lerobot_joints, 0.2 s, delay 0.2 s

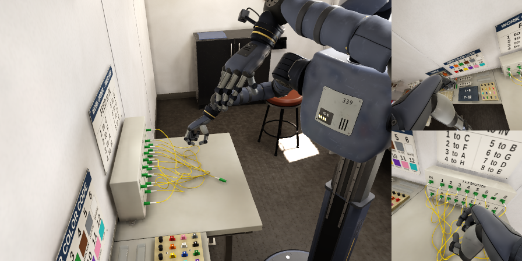R joints -49 35 43 123 59 -49 30, 326 -466 1061, 23 36 -90, 85 -53 0, 7, tips 17 31 106, 18 63 107, 6 43 74, -10 40 66, -21 39 59. L joints 128 6 -83 94 92 -97 88, 432 -85 1472, 0 0 -100, -100 0 0, 96, tips 15 12 123, 21 -106 124, 4 -106 125, -13 -107 122, -28 -104 102. Torso joints 912. Base. Camera 863 419 1787, -44 -73 -53, -84 54 -5
{"right_j1.pos": -48.9, "right_j2.pos": 35.4, "right_j3.pos": 43.2, "right_j4.pos": 122.6, "right_j5.pos": 58.6, "right_j6.pos": -49.0, "right_j7.pos": 29.6, "right_grip.pos": 8, "right_thumb_x.pos": 17.2, "right_thumb_y.pos": 31.0, "right_thumb_z.pos": 106.0, "right_index_x.pos": 18.0, "right_index_y.pos": 63.0, "right_index_z.pos": 107.5, "right_middle_x.pos": 6.3, "right_middle_y.pos": 43.4, "right_middle_z.pos": 74.0, "right_ring_x.pos": -9.9, "right_ring_y.pos": 40.1, "right_ring_z.pos": 65.9, "right_little_x.pos": -21.1, "right_little_y.pos": 38.7, "right_little_z.pos": 59.5, "left_j1.pos": 128.4, "left_j2.pos": 5.5, "left_j3.pos": -83.2, "left_j4.pos": 93.6, "left_j5.pos": 91.9, "left_j6.pos": -96.8, "left_j7.pos": 88.3, "left_grip.pos": 100, "left_thumb_x.pos": 15.1, "left_thumb_y.pos": 12.0, "left_thumb_z.pos": 123.1, "left_index_x.pos": 21.1, "left_index_y.pos": -105.7, "left_index_z.pos": 124.2, "left_middle_x.pos": 4.0, "left_middle_y.pos": -106.2, "left_middle_z.pos": 125.3, "left_ring_x.pos": -12.5, "left_ring_y.pos": -106.9, "left_ring_z.pos": 121.6, "left_little_x.pos": -28.1, "left_little_y.pos": -104.4, "left_little_z.pos": 102.2, "t1.pos": 911.6, "forward.pos": 0.0, "left.pos": 0.0, "turn_left.pos": 0.0}

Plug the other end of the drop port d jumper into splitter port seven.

{"right_j1.pos": -49.3, "right_j2.pos": 39.4, "right_j3.pos": 43.7, "right_j4.pos": 116.4, "right_j5.pos": 89.2, "right_j6.pos": -59.1, "right_j7.pos": -14.2, "right_grip.pos": 8, "right_thumb_x.pos": 17.2, "right_thumb_y.pos": 31.6, "right_thumb_z.pos": 106.1, "right_index_x.pos": 18.0, "right_index_y.pos": 62.8, "right_index_z.pos": 107.5, "right_middle_x.pos": 6.3, "right_middle_y.pos": 43.6, "right_middle_z.pos": 74.0, "right_ring_x.pos": -9.9, "right_ring_y.pos": 40.1, "right_ring_z.pos": 65.8, "right_little_x.pos": -20.8, "right_little_y.pos": 38.7, "right_little_z.pos": 59.5, "left_j1.pos": 128.4, "left_j2.pos": 5.5, "left_j3.pos": -83.3, "left_j4.pos": 93.5, "left_j5.pos": 91.9, "left_j6.pos": -96.8, "left_j7.pos": 88.3, "left_grip.pos": 100, "left_thumb_x.pos": 15.1, "left_thumb_y.pos": 12.0, "left_thumb_z.pos": 123.1, "left_index_x.pos": 21.1, "left_index_y.pos": -105.7, "left_index_z.pos": 124.2, "left_middle_x.pos": 4.0, "left_middle_y.pos": -106.2, "left_middle_z.pos": 125.3, "left_ring_x.pos": -12.5, "left_ring_y.pos": -106.9, "left_ring_z.pos": 121.6, "left_little_x.pos": -28.1, "left_little_y.pos": -104.4, "left_little_z.pos": 102.2, "t1.pos": 911.6, "forward.pos": 0.0, "left.pos": 0.0, "turn_left.pos": 0.0}
